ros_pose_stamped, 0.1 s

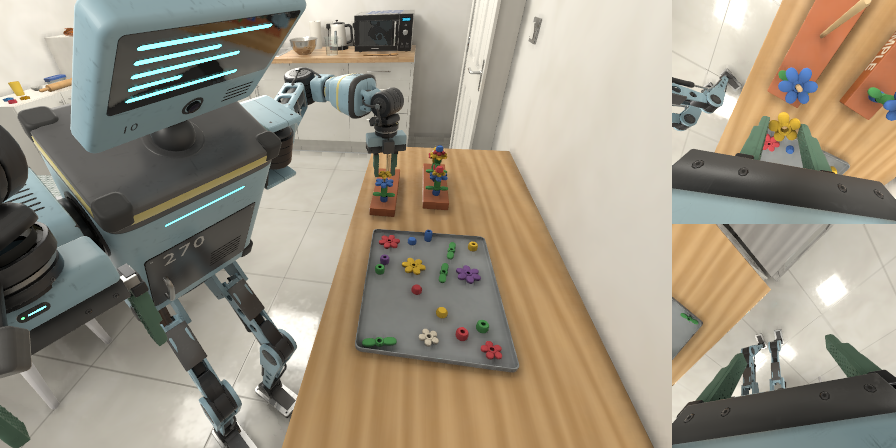R 420 -269 1145, 0 0 -100, 0 -100 0, 110. L 210 554 948, 1 -1 -100, 70 71 0, 40. Base. Camera 712 -247 1429, -54 61 -58, 77 64 -5
right_pose: {position: {x: 0.4197, y: -0.2693, z: 1.1448}, orientation: {x: -1.000, y: 0.000, z: 0.000, w: 0.000}}
right_gripper: {position: 0.1100}
left_pose: {position: {x: 0.2096, y: 0.5540, z: 0.9481}, orientation: {x: 0.380, y: 0.925, z: -0.002, w: 0.007}}
left_gripper: {position: 0.0401}
base: {forward: 0.0000, left: 0.0000, turn_left: 0.000}

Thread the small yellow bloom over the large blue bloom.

right_pose: {position: {x: 0.4198, y: -0.2692, z: 1.1451}, orientation: {x: -1.000, y: 0.000, z: 0.000, w: 0.000}}
left_pose: {position: {x: 0.1856, y: 0.5890, z: 0.9601}, orientation: {x: 0.377, y: 0.926, z: 0.001, w: 0.003}}
left_gripper: {position: 0.0378}
base: {forward: -0.0001, left: 0.0000, turn_left: 0.000}
